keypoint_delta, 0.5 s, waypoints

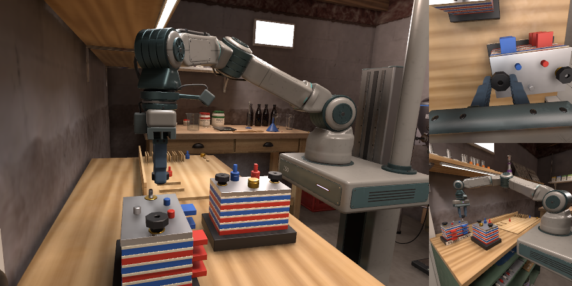R -98 148 496, 0 100 -1, 26 -1 -97, 30. Base. Camera 1180, 1 17 99, 100 -4 0

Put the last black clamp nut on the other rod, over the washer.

R488502498504500488498500512 B500500500
